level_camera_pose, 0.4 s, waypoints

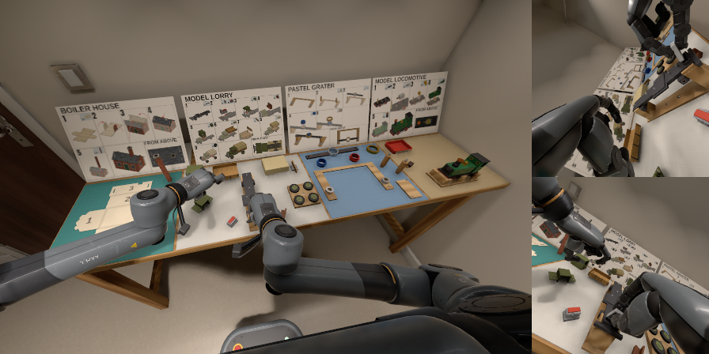R -34 503 309, -19 92 35, -14 -38 92, 2, tips 17 38 123, 24 56 124, 6 57 124, -13 42 57. L -188 499 410, 1 82 57, -69 42 -60, 26, tips 17 -17 107, 27 -75 109, 6 -44 75, -13 -40 67. Base. Camera 608, 0 74 67, 100 0 0
R492626327481592535486462592002t500500500i500500500m500500500r500500500 L453625352501582557431542440026t500500500i500500500m500500500r500500500 B500500500

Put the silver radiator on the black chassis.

R492627327483594531485467593000t502517494i499490496m500493496r500499500
